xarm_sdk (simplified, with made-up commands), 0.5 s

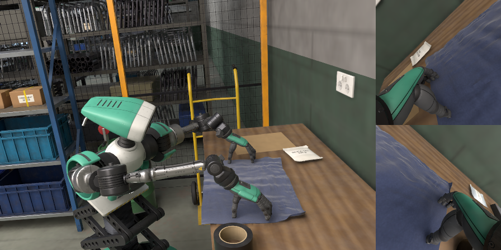R 740 -3 14, 2 0 -100, 82 57 2, 89, tips 14 -6 124, 21 97 125, 4 99 125, -13 98 121, -28 100 105. L 504 342 15, 0 1 -100, -83 -56 -1, 88, tips 15 5 125, 21 -98 126, 4 -98 125, -13 -98 122, -27 -96 106. Camera 1200 -800 642, -62 72 -31, 77 63 -10
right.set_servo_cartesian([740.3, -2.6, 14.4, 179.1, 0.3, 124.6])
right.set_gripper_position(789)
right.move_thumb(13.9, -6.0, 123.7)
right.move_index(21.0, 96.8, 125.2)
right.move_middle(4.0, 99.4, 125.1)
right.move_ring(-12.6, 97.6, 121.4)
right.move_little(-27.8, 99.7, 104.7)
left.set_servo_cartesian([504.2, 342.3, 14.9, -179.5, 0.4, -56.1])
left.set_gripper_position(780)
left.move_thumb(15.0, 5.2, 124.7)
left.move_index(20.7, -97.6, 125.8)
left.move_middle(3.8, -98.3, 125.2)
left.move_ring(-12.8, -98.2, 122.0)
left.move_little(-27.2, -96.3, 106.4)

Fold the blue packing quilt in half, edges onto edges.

right.set_servo_cartesian([741.5, -2.4, 3.3, 180.0, -0.2, 124.7])
right.set_gripper_position(405)
right.move_thumb(15.8, 27.0, 123.9)
right.move_index(21.0, 80.8, 126.7)
right.move_middle(4.0, 89.3, 125.4)
right.move_ring(-12.6, 90.5, 121.4)
right.move_little(-27.6, 92.3, 108.5)
left.set_servo_cartesian([505.3, 342.2, 5.9, -180.1, 0.6, -56.1])
left.set_gripper_position(412)
left.move_thumb(16.1, -25.5, 125.0)
left.move_index(20.6, -81.8, 126.7)
left.move_middle(3.7, -88.7, 124.8)
left.move_ring(-12.8, -91.0, 122.0)
left.move_little(-28.0, -92.7, 107.8)
